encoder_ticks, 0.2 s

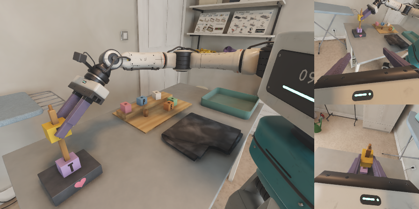R joints 82 36 -78 73 -81 47 -23, 687 -92 997, 47 61 -64, 79 -61 0, 40. L joints 7 61 22 102 -62 91 -30, 420 324 1052, 29 -82 -50, -80 -49 33, 128. Torso joints 346. Base. Camera 404 257 1254, 1 -90 -44, -100 -2 2
2986,2456,1155,2874,1129,2585,1789,40,2125,2741,2304,3206,1342,3085,1701,128,346,0,0,2048

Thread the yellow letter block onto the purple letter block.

2939,2453,1150,2867,1119,2544,1765,25,2124,2741,2304,3206,1342,3085,1701,128,346,0,0,2048
